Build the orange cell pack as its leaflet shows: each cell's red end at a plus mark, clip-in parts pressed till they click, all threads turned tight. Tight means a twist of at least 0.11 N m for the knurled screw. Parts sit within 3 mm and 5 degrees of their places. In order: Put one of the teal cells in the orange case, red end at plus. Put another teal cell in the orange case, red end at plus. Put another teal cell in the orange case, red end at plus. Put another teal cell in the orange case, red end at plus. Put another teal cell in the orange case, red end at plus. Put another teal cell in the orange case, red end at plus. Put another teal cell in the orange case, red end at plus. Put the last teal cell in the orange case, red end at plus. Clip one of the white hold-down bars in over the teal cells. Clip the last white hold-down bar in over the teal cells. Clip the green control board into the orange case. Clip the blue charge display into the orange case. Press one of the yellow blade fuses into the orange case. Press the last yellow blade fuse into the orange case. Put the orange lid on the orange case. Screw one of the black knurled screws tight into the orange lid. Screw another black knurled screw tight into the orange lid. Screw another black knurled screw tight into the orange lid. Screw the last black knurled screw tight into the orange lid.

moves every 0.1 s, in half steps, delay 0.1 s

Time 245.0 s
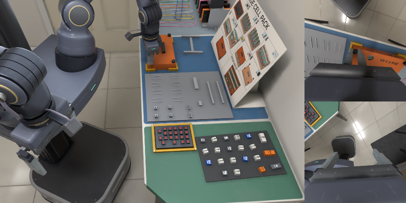C551 R448630319500600500460500408110e376544334 L499687456500600500488500599014e476560489

L497498502500618500500e496518527
L498498501500608500500
L498498501500566500500
L498498501500524500500
L498498501500504500500
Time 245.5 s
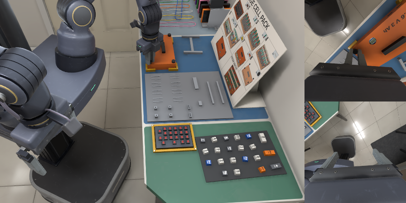C551 R448630319500600500460500408110e376544334 L499687456500600500574500567014e476564495

hold
L497498502500500500510
L497498502500500500508
hold
L498498501500498500500
L500500500500490500500
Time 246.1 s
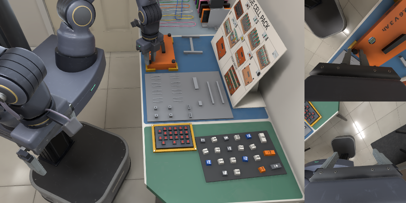C551 R448630319500600500460500408110e376544334 L499686457500600500575500566024e475564495

L500500500500452500500
L497498499500408500500
L497498499500388500500
L497498499500386500500
L500498500500384500500e502492484
